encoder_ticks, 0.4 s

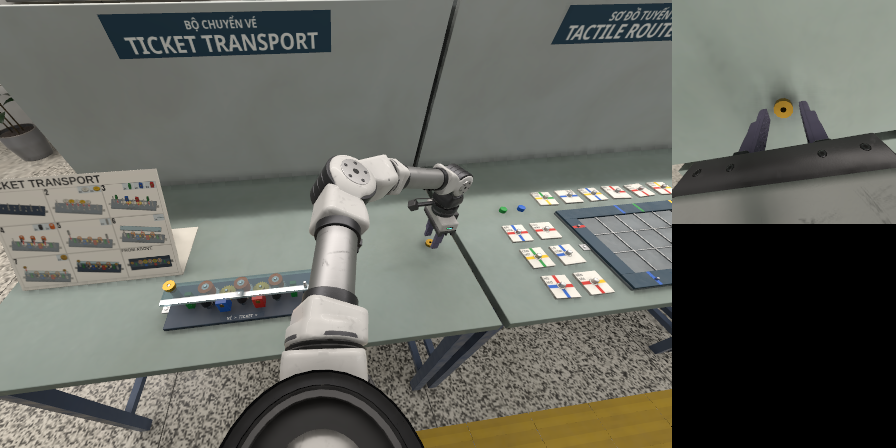R joints 5 98 116 69 72 69 -160, 744 -371 852, 0 0 -100, 100 1 0, 42. Torso joints 682. Base. Camera 250 -10 1474, 69 -9 -72, -12 -99 0
2108,3160,3369,2837,2871,2832,227,42,682,0,0,2048

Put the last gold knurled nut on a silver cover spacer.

2112,3146,3377,2831,2879,2819,226,42,682,0,0,2048
